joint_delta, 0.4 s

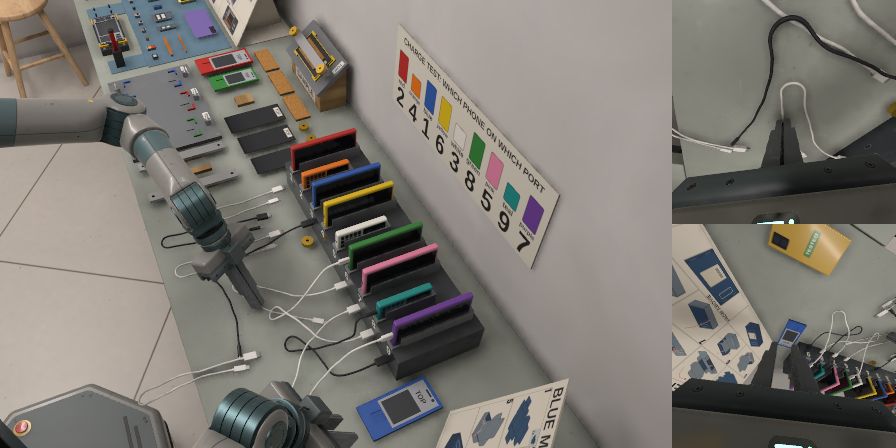R joints 97 81 -99 117 -103 58 -155, 593 -452 210, 51 14 -85, -26 96 0, 25. L joints 59 24 -81 108 -130 69 -153, 575 -46 16, 26 -39 -88, 82 57 0, 2. Torso joints 742. Base. Camera 435 -801 1122, 26 60 -75, 92 -40 0

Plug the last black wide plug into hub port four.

R501500501501500501500500 L508534506530530516476498
